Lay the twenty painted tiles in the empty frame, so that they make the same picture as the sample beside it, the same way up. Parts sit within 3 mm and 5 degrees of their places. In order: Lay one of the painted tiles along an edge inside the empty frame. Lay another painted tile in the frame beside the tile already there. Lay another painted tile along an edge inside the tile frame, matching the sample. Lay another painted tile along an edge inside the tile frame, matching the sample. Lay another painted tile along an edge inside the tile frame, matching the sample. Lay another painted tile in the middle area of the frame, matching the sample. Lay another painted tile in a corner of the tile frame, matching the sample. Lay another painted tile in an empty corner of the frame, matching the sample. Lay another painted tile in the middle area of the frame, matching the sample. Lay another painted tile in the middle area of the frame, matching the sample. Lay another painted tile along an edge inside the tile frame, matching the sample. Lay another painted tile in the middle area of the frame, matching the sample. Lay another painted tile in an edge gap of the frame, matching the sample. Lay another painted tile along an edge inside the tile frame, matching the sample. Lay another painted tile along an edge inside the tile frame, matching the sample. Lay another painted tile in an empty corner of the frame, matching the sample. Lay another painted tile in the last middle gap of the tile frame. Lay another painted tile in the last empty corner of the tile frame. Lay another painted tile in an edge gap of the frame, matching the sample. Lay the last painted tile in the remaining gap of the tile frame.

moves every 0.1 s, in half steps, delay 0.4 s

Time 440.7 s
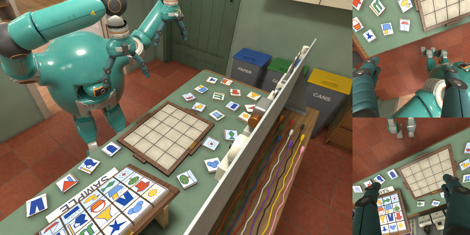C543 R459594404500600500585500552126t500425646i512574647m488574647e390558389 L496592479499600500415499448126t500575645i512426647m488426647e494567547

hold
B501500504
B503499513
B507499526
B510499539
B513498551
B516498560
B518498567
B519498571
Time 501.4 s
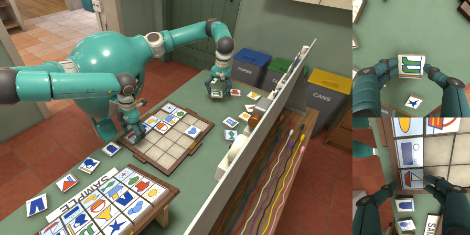C543 R458646388496600503577505436063t500460646i512540647m488540647e394572357 L550645454500600500400500499051t500534645i512466647m488466647e552595529

R424490415496568502500 L421496405500400500500e486482389
R422494413496570500500 L419500403500400500500
R420498411496570500500 L419502401498398498500
R420500413496570500500 L417504400498396498500
R420502413496572502500 L417506400498396500500
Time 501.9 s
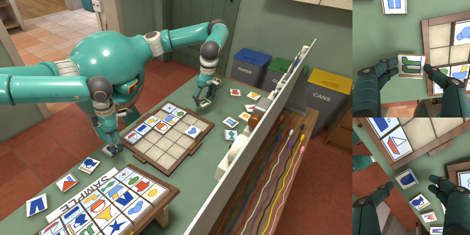C543 R441642369497600503534504406074t500454646i512545647m488545647e370577358 L529642428500600501437500422051t500534645i512466647m488466647e551588500

R422504411496572502500 L419510401498398500500
R422508411496570500500 L423516405498402500500
R422510413496570498500 L428520413500410500500
R424514417498568500500 L441520430498426500500
R428518423498562500500 L456520449498446500500
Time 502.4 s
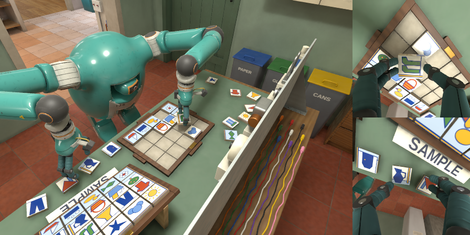C543 R419642345499600502467501406074t500454646i512545647m488545647e349587364 L506643401500600500528500404051t500534645i512466647m488466647e538585469

R444520438496550500500 L476516470498466500500
R459520455498536500500 L489510485498484500500
R476516472498522500500
R489510487498512500500 L500500500
L500500502500500500500
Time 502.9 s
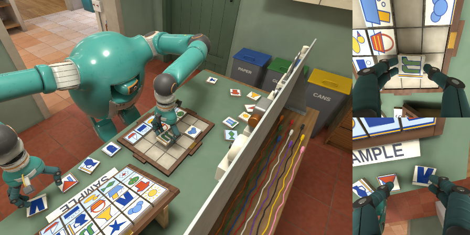C543 R400646324500600501420501441074t500454646i512545647m488545647e341592369 L492649384500600500578500437051t500534645i512466647m488466647e524587452

hold
hold
R500500500
hold
hold
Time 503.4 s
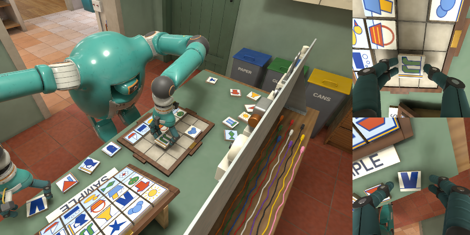C543 R396649320500600500413500450074t500454646i512545647m488545647e340592369 L491649384500600500579500439051t500534645i512466647m488466647e524587452

R502510504t500505500i500495500m500496500 L500504502
R504522506500498500500 L498510504
R502524504m500496500 L500516502
R500520502t500505500i500495500m500495500 L500516500
R500514500t500505500i500495500m500495500 L500512500
R500508500t500505500i500495500m500495500 L500506500
Rt500505500i500495500m500495500 L500502500
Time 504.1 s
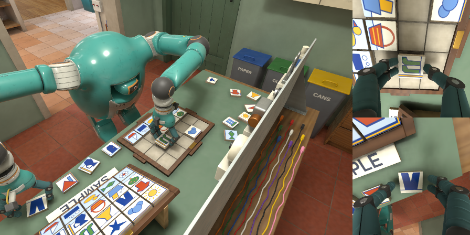C543 R397652321500600500414500449066t500458646i512541647m488541647e340592369 L491651384500600500579500439051t500534645i512466647m488466647e524588452

Rt500505500i500495500m500495500
Rt500505500i500495500m500494500
Rt500501500i500499500m500499500
Rt500504499i500497499m500497499 L500500500
Rt500508498i500495499m500495499
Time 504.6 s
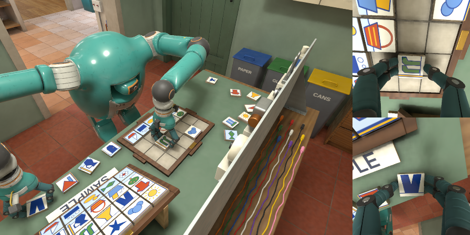C543 R397654321500600500414500449053t500465646i512534647m488534647e340592369 L491653384500600500579500439051t500534645i512466647m488466647e525589452

R500498500t500509498i500494499m500494499 Lt500494499i500505499m500505499
R500486500t500509498i500493499m500494499 Lt500498500i500502500m500502500
R502472502m500493499 Lt500501500i500499500m500499500
R511458507500490500500 L500492500t500502500i500498500m500498500
R523450518500478500500 L502480502500498500500t500503500i500496500m500496500
R545450535500460500500 L513470507500496500500t500504500i500495500m500495500
R564454550500444502500 L527466514500494500500t500510500i500491500m500491500
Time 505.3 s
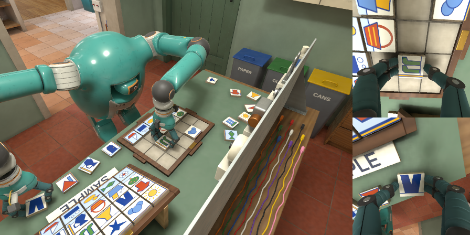C543 R397652321500600500414500449051t500466645i512534647m488534647e340592369 L491653384500600500579500439052t500535646i512466647m488466647e525589452

R585460562500426502500 L550468529500490500500
R597466571502414500500 L573472541500486500500
R602474577502410500500 L594478554500482500500
R600482579502410500500e566468473 L606484561500478502500
R600490577502410500500e572466475 L613490562502478502500
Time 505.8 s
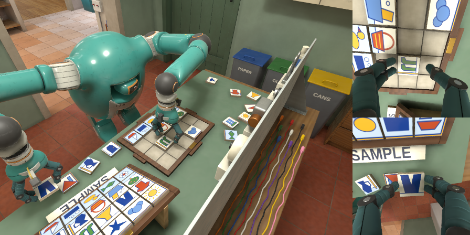C543 R408640329500600499437499422051t500466645i512534647m488534647e343590367 L495646386500600500581500442066t500542646i512459647m488459647e526586454

R600492577502410500500e581466476 L613494564502478500500
R600498577502410500500e589468480 L613498562500478498500
R600500577502410498500 L613502562500476500500
R600500577502410498500 L613500564500476500500
R599500575500410498500 L613500562500478500500
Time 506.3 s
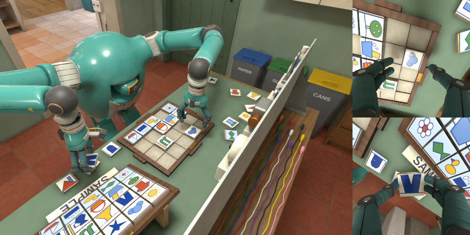C543 R436634350500600500518500402051t500466645i512534647m488534647e360582360 L523642402499600500591500458073t500546646i512456647m488456647e540584473

R599500575500410498500e612484502 L613504562502478500500e514506555
R599502575502410500500e615486512 L615508562502478500500e511504549
R600504577502410500500 L613510562500478498500
R600510577500410498500 L611516562500476498500
R599518575500410498500 L606520559500478500500
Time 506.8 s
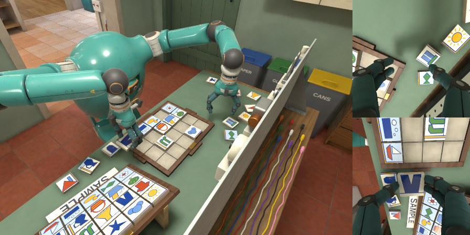C543 R466634374500600500590500457051t500466645i512534647m488534647e394575356 L557642421499600500598501481074t500546646i512455647m488456647e550586496

R597524575502410498500e613522538 L596524551500482500500
R593532572502414500500e601524543 L575526539500486498500
R585536566500422498500e594526548 L552524528500488498500
R566538550500440498500 L529516516
R545536535500458498500 L512508505
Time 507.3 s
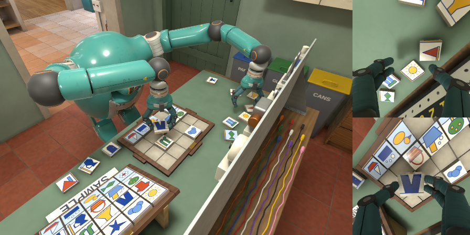C543 R493638395499600500592501540051t500466645i512534647m488534647e426578364 L587647437499600500600501501074t500546646i512455647m488456647e552591504

R523526518500476498500 L502504500
R511514507500490498500
R504504502
hold
R500500500500500500500
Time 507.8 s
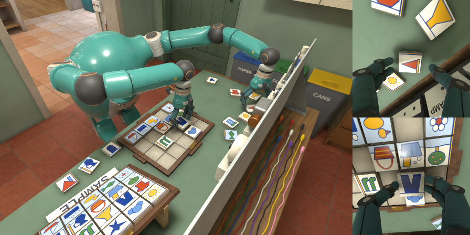C543 R509647407499600500561501579051t500466645i512534647m488534647e444585373 L594651441500600500600500506074t500546646i512455647m488456647e553593504

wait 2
R496502500500498500500 L496508500t500496500i500504500m500504500
R494508498 L494516502500502500500t500495500i500505500m500505500
R496514498 L496520502t500495500
R498518500 L500518500t500495500i500505500m500505500
R500514500 L502514500t500495500i500505500m500505500
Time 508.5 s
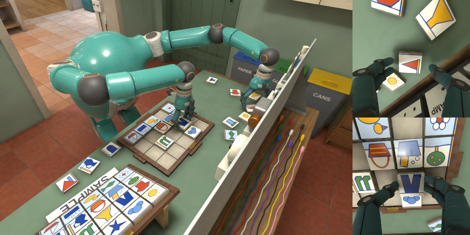C543 R510648407500600500560500580051t500466645i512534647m488534647e444585373 L594651441500600500600500506073t500546646i512456647m488456647e553593504

R500506500 L500508500t500495500i500505500m500505500
R500502500 Lt500495500i500505500m500505500
Lt500495500i500505500m500505500
Lt500495500i500505500m500505500
Lt500499500i500501500m500501500
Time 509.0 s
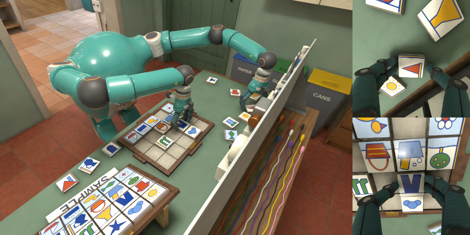C543 R509651407500600500559500581051t500466645i512534647m488534647e444587372 L594655441500600500600500506059t500538646i512463647m488463647e553595505

Lt500496499i500503499m500503499
Lt500492498i500505499m500505499
Rt500506499i500495499m500495499 L500498500t500491498i500506499m500506499
Rt500502500i500498500m500498500 L500488500i500506499m500506499
R500498500t500499500i500501500m500501500 L498476498i500507499m500507499
R500492500t500498500i500502500m500502500 L489466493500508500500
R498484498t500497500i500504500m500504500 L477460482500518500500
